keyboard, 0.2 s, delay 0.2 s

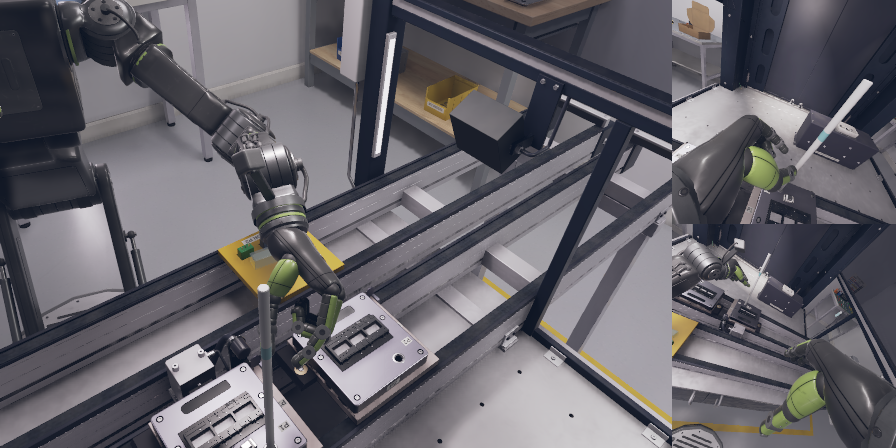R -406 328 604, 0 100 0, 39 0 -92, 96, tips 15 -12 123, 21 106 124, 4 106 125, -13 107 122, -28 104 102. L -26 486 346, -30 55 -78, -93 1 36, 10, tips 15 -29 124, 15 -64 125, 6 -43 75, -10 -40 66, -21 -39 60. Base. Camera 763, 4 66 75, 100 -6 0

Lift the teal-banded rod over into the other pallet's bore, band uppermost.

L> a5 r1 s15 x1
